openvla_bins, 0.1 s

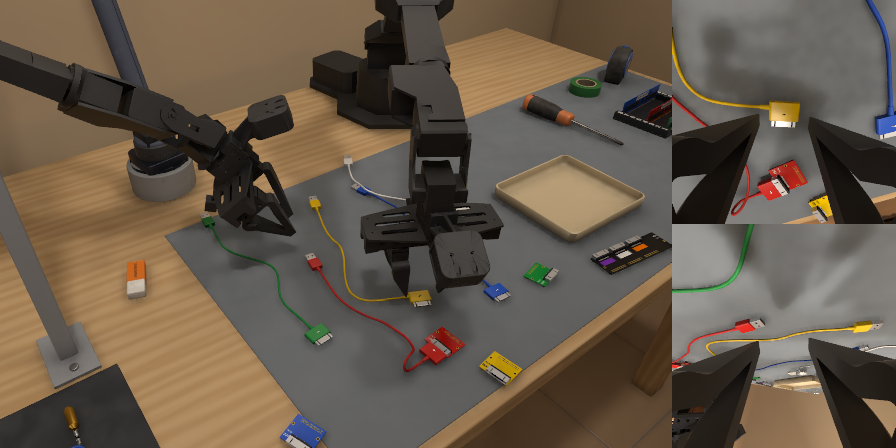R -64 -7 745, 65 54 54, -15 -60 78, 39. L 104 75 675, 1 79 61, 99 -10 11, 39. Camera 498, -1 -79 -61

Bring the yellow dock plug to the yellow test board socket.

128 128 128 128 128 128 150 128 130 130 128 128 128 151
